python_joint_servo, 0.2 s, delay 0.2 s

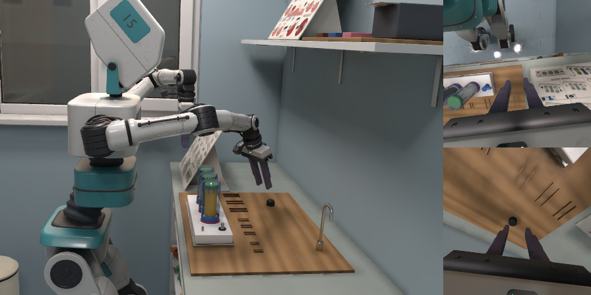R joints 101 -8 -110 53 -78 60 30, 608 116 98, 32 21 -92, -51 86 2, 44. L joints 136 62 -108 129 -60 94 70, 309 241 219, 0 0 -100, -8 100 0, 35. Torso joints 327. Base. Camera 252 -1618 619, 11 97 -22, 99 -10 5
right.servo_j([1.761, -0.145, -1.918, 0.920, -1.368, 1.044, 0.527])
right.gripper.move(0.044)
left.servo_j([2.372, 1.077, -1.893, 2.257, -1.042, 1.647, 1.216])
left.gripper.move(0.035)
torso.move(0.327)
base.move(0.000, 0.000, 0.000)

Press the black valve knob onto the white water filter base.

right.servo_j([1.647, -0.198, -1.923, 0.737, -1.391, 0.966, 0.344])
left.servo_j([2.372, 1.078, -1.893, 2.257, -1.042, 1.647, 1.215])
